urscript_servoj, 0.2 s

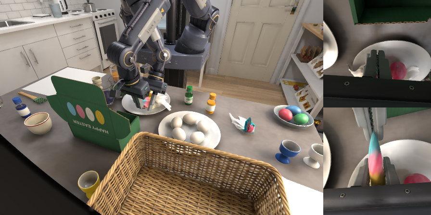R joints -35 73 5 97 -101 44 135, 480 74 36, 57 -8 -82, -15 -99 0, 22. L joints -18 67 -9 68 -10 65 14, 524 67 75, -25 4 -97, -14 -99 0, 2. Torso joints 545. Base. Camera 988 353 454, -75 -31 -59, -38 93 -1
servoj([-0.6157, 1.2782, 0.0804, 1.7017, -1.7577, 0.7676, 2.3570]) # right
rq_move(204) # right
servoj([-0.3106, 1.1770, -0.1542, 1.1879, -0.1795, 1.1311, 0.2360]) # left
rq_move(251) # left
set_torso([0.545])
set_base([0.000, 0.000, 0.0000])

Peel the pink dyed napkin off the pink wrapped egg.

servoj([-0.6161, 1.2795, 0.0800, 1.7028, -1.7595, 0.7676, 2.3600]) # right
servoj([-0.3395, 1.1126, -0.1706, 1.2573, -0.2040, 0.9997, 0.2574]) # left
rq_move(248) # left
set_base([0.000, 0.000, -0.0001])
